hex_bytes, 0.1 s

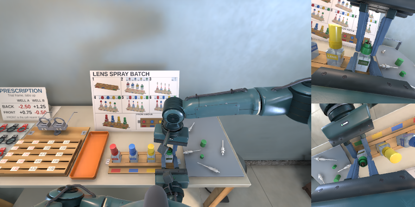R 52 478 287, 0 100 -1, -99 0 15, 24. L 52 514 292, -2 8 100, 100 0 2, 31. Base. Head 0 40. Camera 1363, 0 64 76, 100 0 0

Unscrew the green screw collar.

8007FA7FE7FD7FD6A4DAB800800800800800800CB2800800800800800
